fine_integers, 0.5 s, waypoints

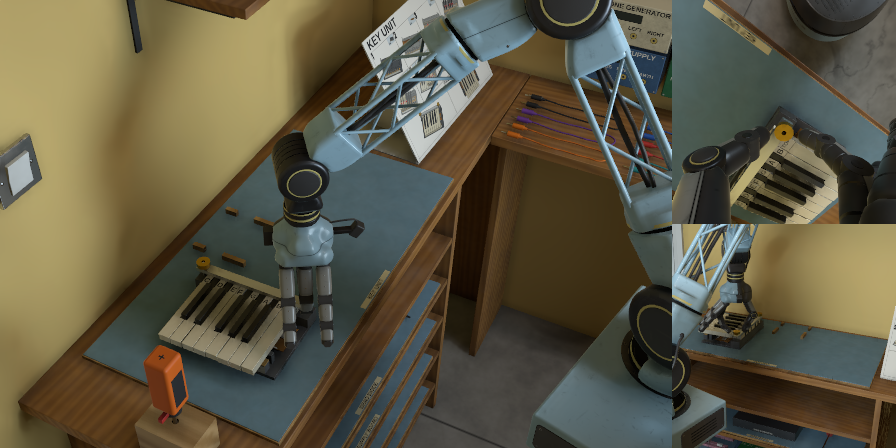R 627 232 94, 0 -1 -100, -71 70 -1, 35, tips 0 -30 176, 30 124 157, 0 29 178, -30 123 159. Camera -124 1021 1223, 49 -57 -67, -76 -65 0
62692,23190,9354,12070,-29002,101,3537,0,-3009,17569,3034,12437,15707,0,2858,17817,-3034,12279,15876

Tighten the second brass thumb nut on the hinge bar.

62698,23219,8881,23527,-20752,73,3563,0,-3031,17554,3034,12418,15749,0,2859,17808,-3034,12499,15663
